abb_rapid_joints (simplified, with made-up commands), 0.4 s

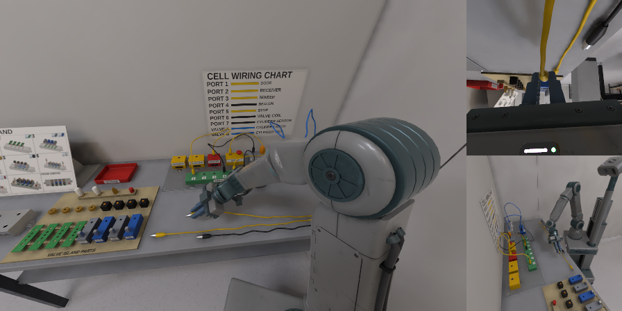R joints -24 15 16 127 68 46 46, 289 390 63, -29 69 -67, -88 -46 -9, 13. Torso joints 374. Base. Head 14 37. Camera 8 172 579, 77 20 -61, 25 -97 0
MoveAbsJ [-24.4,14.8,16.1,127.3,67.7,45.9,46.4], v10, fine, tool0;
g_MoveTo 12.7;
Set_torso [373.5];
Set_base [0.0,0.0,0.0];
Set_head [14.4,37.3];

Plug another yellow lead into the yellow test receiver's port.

MoveAbsJ [-28.2,14.0,14.1,114.6,47.5,48.4,55.0], v150, fine, tool0;
g_MoveTo 0.0;
Set_base [-0.1,0.0,0.0];
Set_head [14.4,37.4];
